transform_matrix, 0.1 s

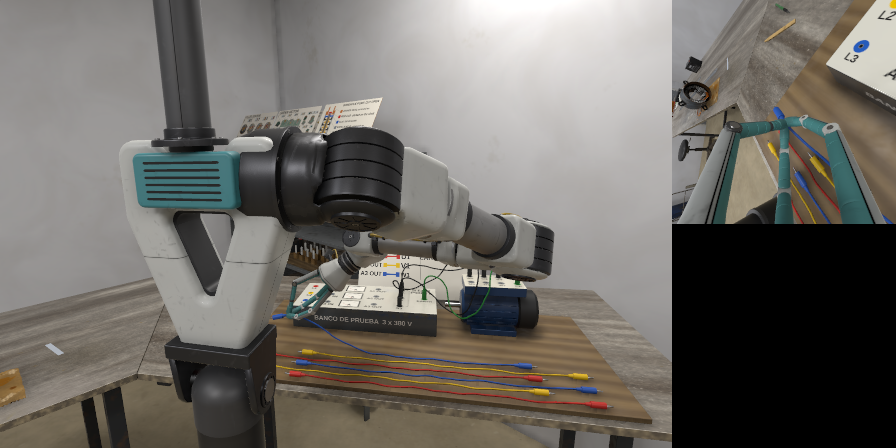R 463 83 1011, -6 75 -65, 14 -64 -75, 0, tips 0 0 197, 4 4 202, -5 4 201. Base. Camera -462 -307 1461, 94 26 -21, 26 -97 -3
matrix: 0.988 0.140 -0.060 0.463 0.137 -0.643 0.753 0.083 0.067 -0.753 -0.655 1.011; gripper: 0.000; thumb: 0.000 0.000 0.197; index: 0.004 0.004 0.202; middle: -0.005 0.004 0.201
base: 0.000 0.000 0.000

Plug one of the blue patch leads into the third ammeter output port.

matrix: 0.935 0.344 -0.083 0.484 0.302 -0.652 0.695 0.059 0.185 -0.675 -0.714 1.041; gripper: 0.061; thumb: 0.000 0.026 0.185; index: -0.037 -0.021 0.175; middle: 0.036 -0.020 0.176
